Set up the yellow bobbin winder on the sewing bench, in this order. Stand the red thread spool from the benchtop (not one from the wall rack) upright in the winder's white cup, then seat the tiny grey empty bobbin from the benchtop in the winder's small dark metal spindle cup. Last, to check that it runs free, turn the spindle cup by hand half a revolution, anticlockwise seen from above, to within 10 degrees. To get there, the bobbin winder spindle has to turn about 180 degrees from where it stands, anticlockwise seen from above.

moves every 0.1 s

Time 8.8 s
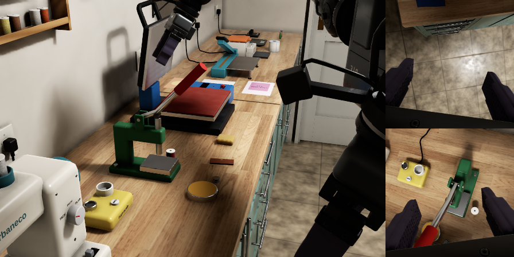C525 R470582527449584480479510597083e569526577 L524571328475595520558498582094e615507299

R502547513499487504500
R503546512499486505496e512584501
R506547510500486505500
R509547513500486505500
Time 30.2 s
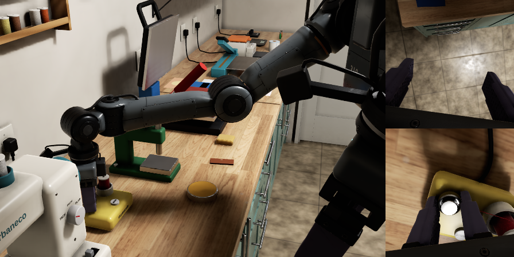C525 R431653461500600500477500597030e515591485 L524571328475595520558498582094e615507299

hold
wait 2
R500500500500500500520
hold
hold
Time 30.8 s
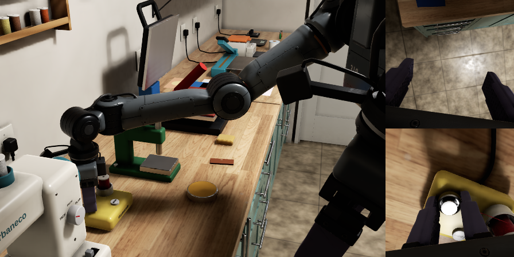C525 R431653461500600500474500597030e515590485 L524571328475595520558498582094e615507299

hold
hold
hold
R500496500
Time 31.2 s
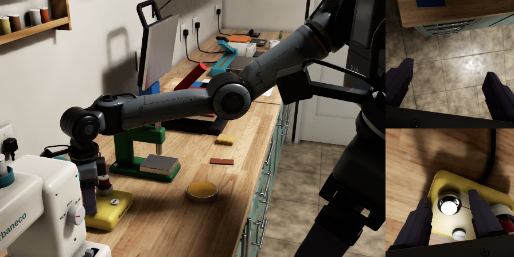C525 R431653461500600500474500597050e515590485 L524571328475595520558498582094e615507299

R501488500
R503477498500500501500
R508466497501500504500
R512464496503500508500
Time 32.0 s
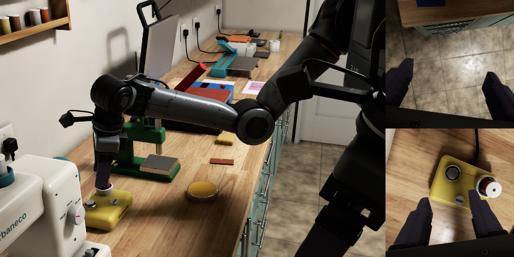C525 R440630458475597507476487596050e530606480 L524571328475595520558498582094e615507299

R519487494503500508500
R513492496501500504500
hold
R501500499
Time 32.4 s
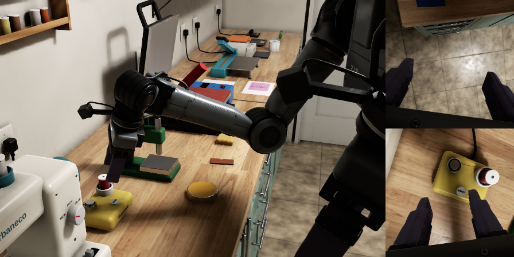C525 R446627457467594510477482596050e536611480 L524571328475595520558498582094e615507299

hold
hold
hold
hold
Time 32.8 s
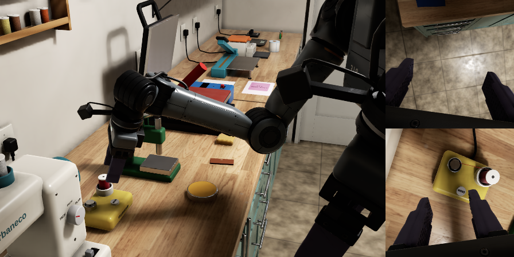C525 R446627457468594510477482596050e536610480 L524571328475595520558498582094e615507299

hold
hold
hold
hold
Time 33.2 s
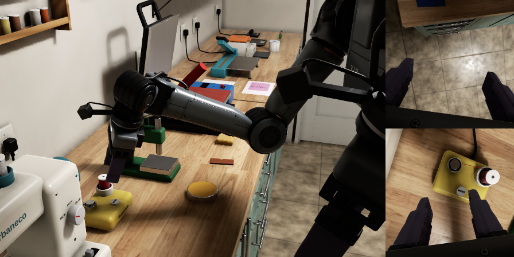C525 R446627457468594510477482596050e536610480 L524571328475595520558498582094e615507299

done
